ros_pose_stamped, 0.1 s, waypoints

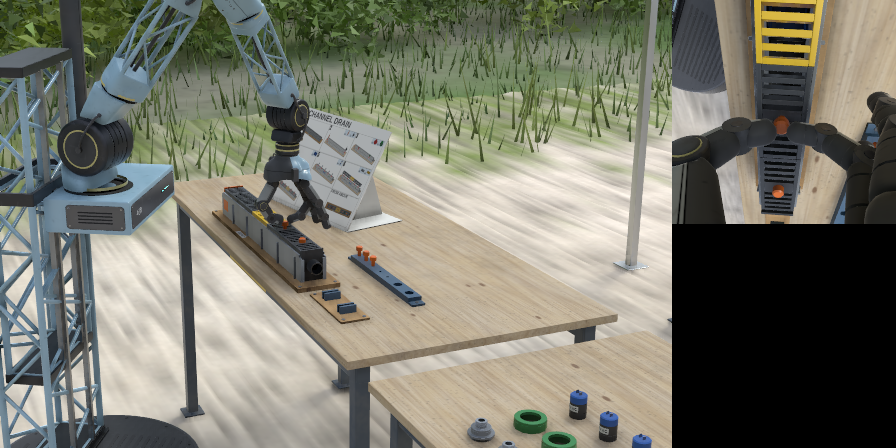R 469 203 104, -3 -2 -100, 85 52 -4, 9, tips 0 -20 158, 30 95 177, 0 13 160, -30 98 176. Base. Camera 989 -2410 925, -14 94 -30, 99 15 0
pose: {position: {x: 0.4695, y: 0.2033, z: 0.1043}, orientation: {x: -0.491, y: -0.871, z: 0.017, w: 0.006}}
gripper: {position: 0.0092}
thumb: {thumb_x: 0.0000, thumb_y: -0.0197, thumb_z: 0.1579}
index: {index_x: 0.0303, index_y: 0.0947, index_z: 0.1766}
middle: {middle_x: 0.0000, middle_y: 0.0128, middle_z: 0.1597}
ring: {ring_x: -0.0303, ring_y: 0.0977, ring_z: 0.1755}
base: {forward: 0.0000, left: 0.0000, turn_left: 0.000}

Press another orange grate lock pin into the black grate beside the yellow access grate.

pose: {position: {x: 0.4702, y: 0.2034, z: 0.1015}, orientation: {x: -0.491, y: -0.871, z: 0.020, w: 0.005}}
gripper: {position: 0.0000}
thumb: {thumb_x: 0.0000, thumb_y: -0.0138, thumb_z: 0.1550}
index: {index_x: 0.0303, index_y: 0.0946, index_z: 0.1767}
middle: {middle_x: 0.0000, middle_y: 0.0060, middle_z: 0.1562}
ring: {ring_x: -0.0303, ring_y: 0.0982, ring_z: 0.1754}
